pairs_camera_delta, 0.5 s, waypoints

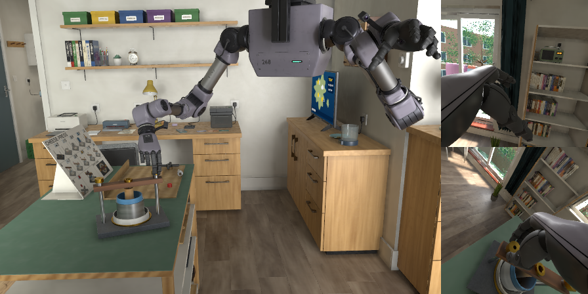R -241 86 1384, 2 97 25, 32 23 -92, 21, tips 15 31 124, 22 66 125, 5 67 125, -11 40 60, -27 38 54. L 370 -196 789, -51 73 -45, -44 23 87, 96, tips 15 12 123, 26 -105 124, 5 -106 125, -16 -106 122, -40 -102 103. Base. Camera 607, -2 -97 -24

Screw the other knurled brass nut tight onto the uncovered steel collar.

R: position x=+1 y=+0 z=-3 rotation rx=+0.8 ry=+62.7 rz=+16.1 grip=-15 thumb thumb_x=+4 thumb_y=+30 thumb_z=-13 index index_x=-1 index_y=-17 index_z=-6 middle middle_x=+0 middle_y=-17 middle_z=-7 ring ring_x=+0 ring_y=+2 ring_z=-4 little little_x=+0 little_y=+1 little_z=-3 | L: position x=+0 y=+0 z=+0 rotation rx=+0.0 ry=-0.1 rz=+0.0 | base forward=+0 left=+0 turn_left=+0.0
